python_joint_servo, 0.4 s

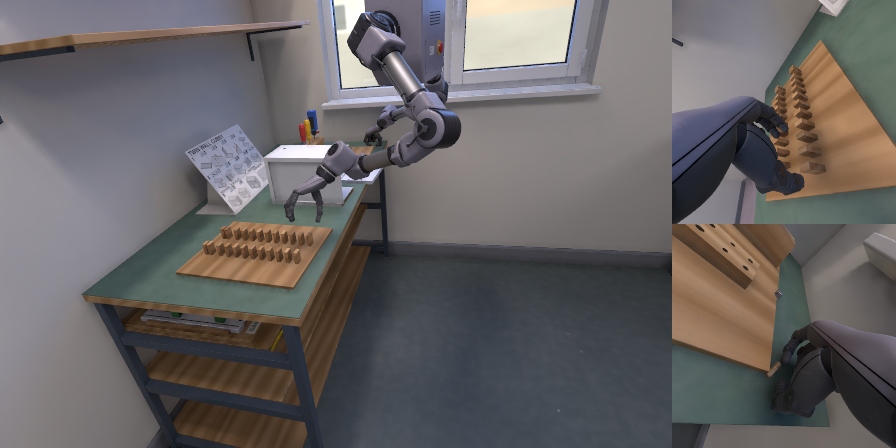R joints -12 38 79 24 -29 7, 396 -584 804, 3 -19 -98, 99 -11 5, 12, tips 16 27 109, 22 65 110, 5 43 74, -11 40 66, -27 37 59. L joints -52 24 122 -39 -55 60, 200 446 900, -5 40 -92, -90 -42 -13, 65, tips 15 -6 124, 24 -87 125, 5 -87 125, -14 -86 122, -36 -87 109. Torso joints 559. Base. Camera -416 1291 1417, 45 -76 -47, -88 -46 -11
right.servo_j([-0.217, 0.660, 1.372, 0.411, -0.507, 0.125])
right.gripper.move(0.012)
right.move_thumb(0.016, 0.027, 0.109)
right.move_index(0.022, 0.065, 0.110)
right.move_middle(0.005, 0.043, 0.074)
right.move_ring(-0.011, 0.040, 0.066)
right.move_little(-0.027, 0.037, 0.059)
left.servo_j([-0.905, 0.419, 2.130, -0.679, -0.962, 1.043])
left.gripper.move(0.065)
left.move_thumb(0.015, -0.006, 0.124)
left.move_index(0.024, -0.087, 0.125)
left.move_middle(0.005, -0.087, 0.125)
left.move_ring(-0.014, -0.086, 0.122)
left.move_little(-0.036, -0.087, 0.109)
torso.move(0.559)
base.move(0.000, 0.000, 0.000)

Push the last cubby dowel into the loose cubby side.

right.servo_j([-0.213, 0.664, 1.399, 0.399, -0.536, 0.143])
right.move_thumb(0.015, 0.027, 0.108)
right.move_index(0.023, 0.065, 0.110)
right.move_ring(-0.012, 0.040, 0.066)
right.move_little(-0.027, 0.038, 0.059)
left.servo_j([-0.905, 0.420, 2.130, -0.678, -0.962, 1.043])
left.move_thumb(0.015, -0.007, 0.124)
left.move_ring(-0.014, -0.087, 0.122)
left.move_little(-0.037, -0.087, 0.109)
